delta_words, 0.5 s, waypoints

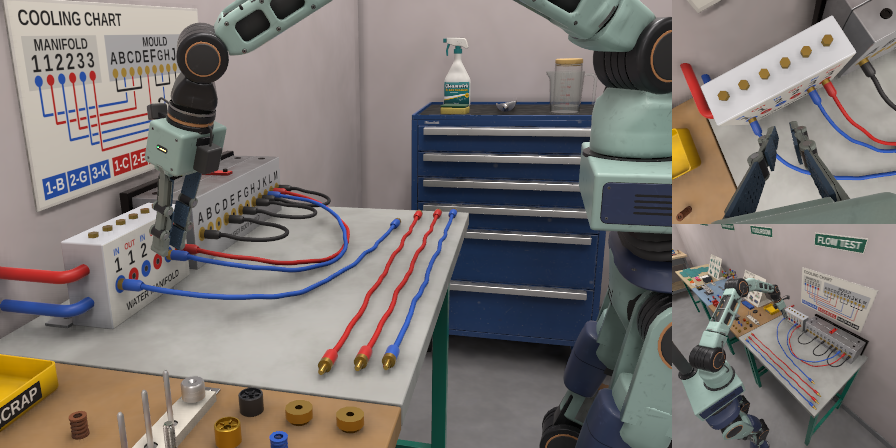R -255 280 925, -29 94 17, 49 -1 87, 23. Base. Camera 398, -1 28 96, 100 3 0

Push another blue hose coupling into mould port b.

R right 134 up 1 away 152 tipaway 1 cw 30 B500500500
